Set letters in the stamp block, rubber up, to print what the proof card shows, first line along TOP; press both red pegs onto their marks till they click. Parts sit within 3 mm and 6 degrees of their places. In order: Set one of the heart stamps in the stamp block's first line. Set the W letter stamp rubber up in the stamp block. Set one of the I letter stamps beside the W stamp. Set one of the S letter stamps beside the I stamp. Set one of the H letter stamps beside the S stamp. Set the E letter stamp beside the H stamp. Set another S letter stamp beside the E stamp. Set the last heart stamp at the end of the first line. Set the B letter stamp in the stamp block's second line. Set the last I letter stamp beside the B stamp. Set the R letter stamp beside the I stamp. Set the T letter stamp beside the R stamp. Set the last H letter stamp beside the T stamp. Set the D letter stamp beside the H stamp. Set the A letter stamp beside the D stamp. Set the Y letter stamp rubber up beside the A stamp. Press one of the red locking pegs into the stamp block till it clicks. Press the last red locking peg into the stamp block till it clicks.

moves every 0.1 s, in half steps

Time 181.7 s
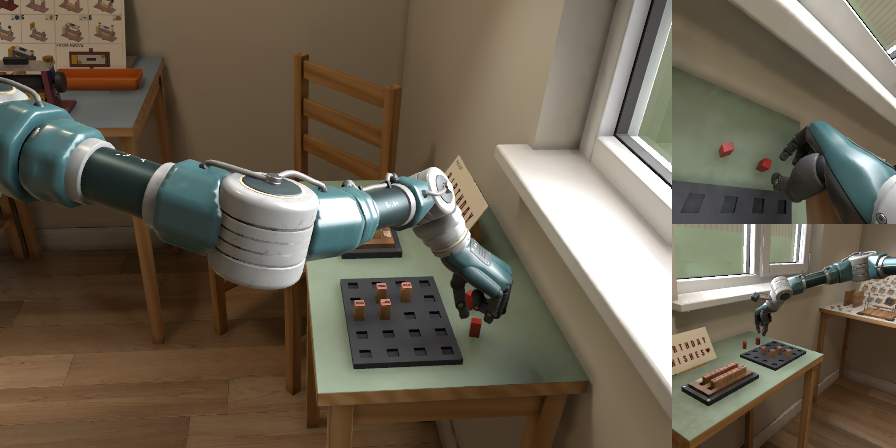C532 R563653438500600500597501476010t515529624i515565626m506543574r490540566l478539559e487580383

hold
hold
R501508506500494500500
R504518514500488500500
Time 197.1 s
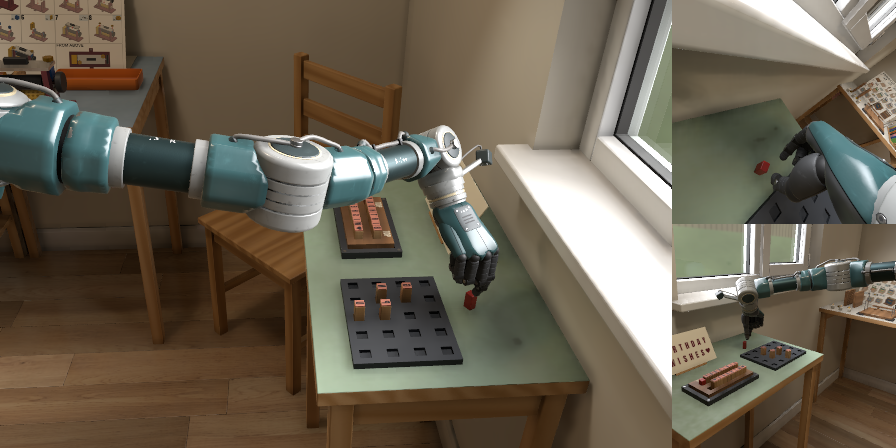C532 R562652456500600500555500417011t515528624i515565626m506543574r490540566l479539559e490587419

hold
hold
hold
R503508506500494500500
R508518511500490500500
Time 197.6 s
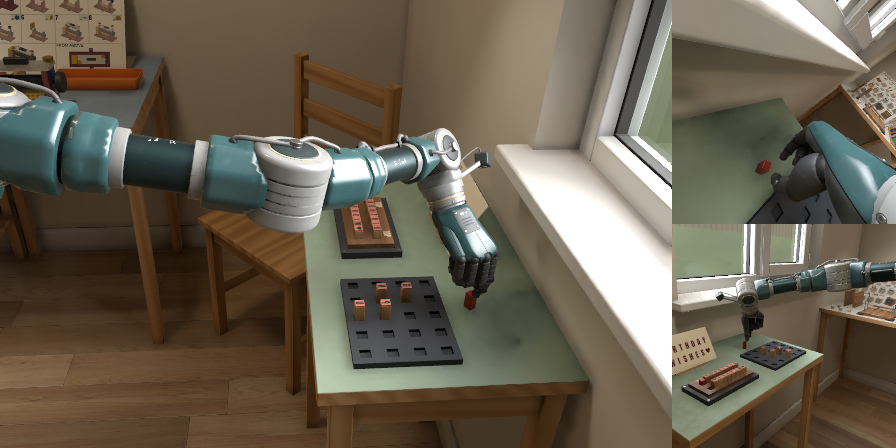C532 R563653457500600500556500417011t515528624i515565626m506543574r490540566l479539559e490588420

R508526511500492500500
R505524509
R503514504
hold
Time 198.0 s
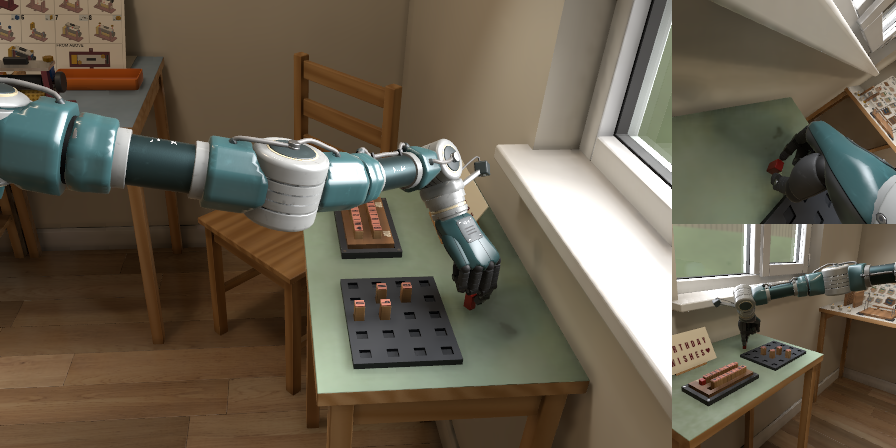C532 R565658459500600500559500419011t515528624i515565626m506543574r490540566l479539559e488590424

hold
hold
hold
Rt500503500i501496500
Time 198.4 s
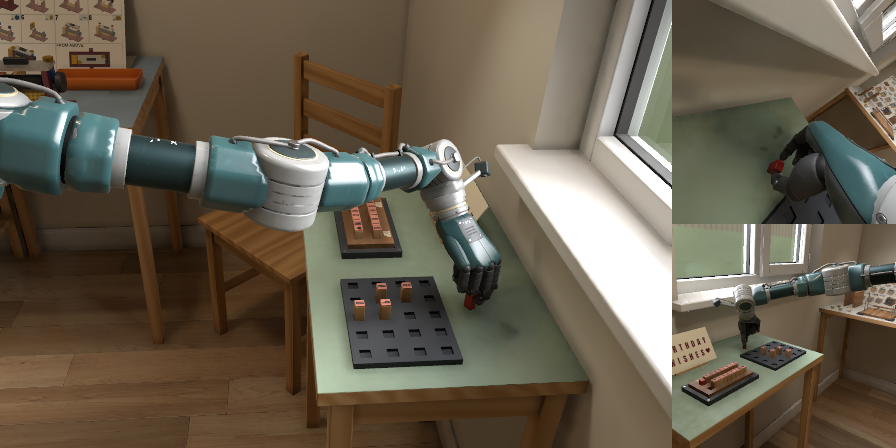C532 R565658459500600500559500419011t515528624i515565626m506543574r490540566l479539559e488590424

Rt500505500i501494500
hold
Rt500504500i500494500
Rt500502499i500497499
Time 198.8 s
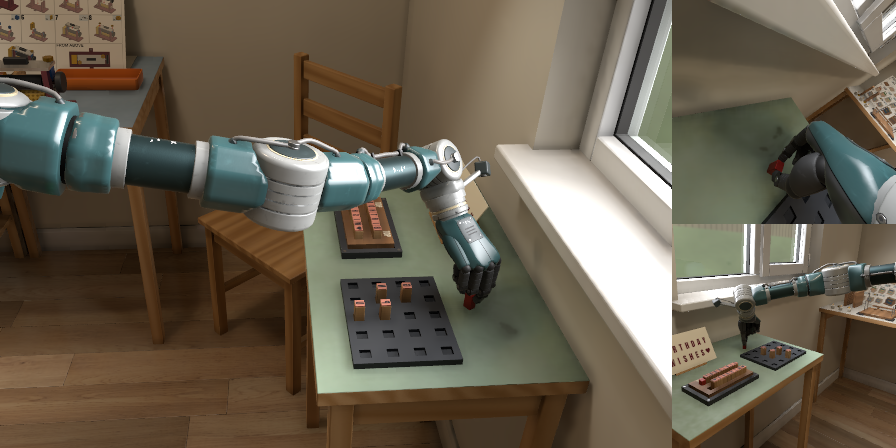C532 R565658459500600500559500419005t515532625i516560626m506543574r490540566l479539559e488590424

Rt500506498i501493497m500500498r500500499l500500499
R496496501t501509497i502492497m500500497r500500497l500500497
R496482501i501493498
R496464501500498500500i501493498m500500497r500500497l501500497
